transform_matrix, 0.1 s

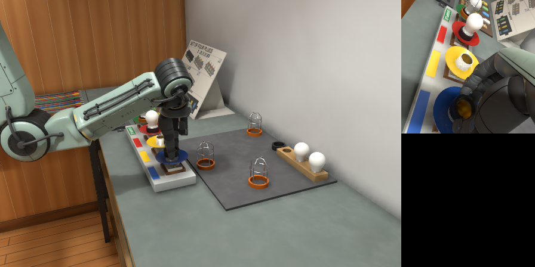R 479 108 97, 0 0 -100, 11 99 0, 36, tips 19 28 148, 31 84 150, 8 84 150, -13 52 68. Base. Camera 419 -762 512, 15 91 -39, 98 -17 -3
matrix: -0.994 0.112 -0.002 0.479 0.113 0.994 -0.002 0.108 0.002 -0.002 -1.000 0.097; gripper: 0.036; thumb: 0.019 0.028 0.148; index: 0.031 0.084 0.150; middle: 0.008 0.084 0.150; ring: -0.013 0.052 0.068
base: 0.000 0.000 0.000

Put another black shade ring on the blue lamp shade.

matrix: -0.994 0.112 -0.002 0.479 0.112 0.994 -0.002 0.108 0.001 -0.003 -1.000 0.091; gripper: 0.021; thumb: 0.020 0.040 0.146; index: 0.030 0.077 0.149; middle: 0.008 0.078 0.148; ring: -0.013 0.051 0.068
